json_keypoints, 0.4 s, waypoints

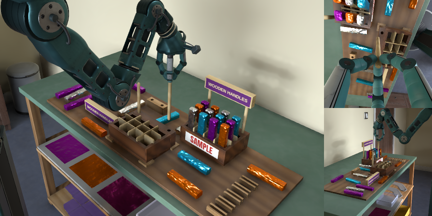R 448 230 286, 1 -1 -100, -98 -17 -1, 6, tips 0 -11 152, 10 6 152, -10 6 152. Base. Camera 141 -757 834, 23 81 -55, 97 -26 2
{"arm": {"points": [447.3, 230.8, 405.8, 461.2, 232.3, 285.8, 435.2, 227.7, 285.7], "thumb": [0.0, -10.8, 151.8], "index": [10.5, 6.1, 152.1], "middle": [-10.1, 5.8, 151.9]}, "base": [0.0, 0.0, 0.000]}

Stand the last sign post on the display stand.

{"arm": {"points": [442.9, 210.1, 382.0, 453.3, 210.2, 262.1, 433.6, 206.7, 262.0], "thumb": [0.0, 1.3, 145.5], "index": [-6.0, -3.7, 141.7], "middle": [5.2, -2.7, 141.7]}, "base": [1.0, 0.0, -0.001]}
